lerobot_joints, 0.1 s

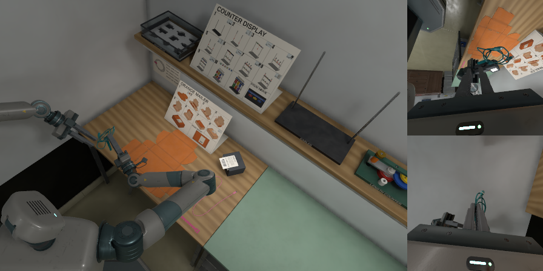R joints 68 46 -104 128 -58 -57 26, 611 -55 1143, 78 58 24, 19 14 -97, 5. L joints 118 35 -119 106 -32 42 118, 552 9 1188, -12 -69 -72, 98 -21 3, 22. Torso joints 789. Base. Camera -154 -392 2308, 57 -10 -82, -1 -99 11
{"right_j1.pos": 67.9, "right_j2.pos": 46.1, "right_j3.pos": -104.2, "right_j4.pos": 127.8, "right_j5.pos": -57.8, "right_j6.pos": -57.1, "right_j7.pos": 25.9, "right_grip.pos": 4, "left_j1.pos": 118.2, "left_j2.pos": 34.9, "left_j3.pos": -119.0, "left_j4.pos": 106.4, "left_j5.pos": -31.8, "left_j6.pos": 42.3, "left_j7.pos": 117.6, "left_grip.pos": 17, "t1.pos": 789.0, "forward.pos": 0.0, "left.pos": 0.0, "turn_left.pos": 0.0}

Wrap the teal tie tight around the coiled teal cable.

{"right_j1.pos": 67.8, "right_j2.pos": 46.0, "right_j3.pos": -104.1, "right_j4.pos": 127.7, "right_j5.pos": -58.0, "right_j6.pos": -57.2, "right_j7.pos": 26.1, "right_grip.pos": 0, "left_j1.pos": 114.2, "left_j2.pos": 41.6, "left_j3.pos": -116.5, "left_j4.pos": 117.0, "left_j5.pos": -42.9, "left_j6.pos": 27.9, "left_j7.pos": 104.3, "left_grip.pos": 17, "t1.pos": 789.0, "forward.pos": -0.1, "left.pos": -0.1, "turn_left.pos": 0.0}
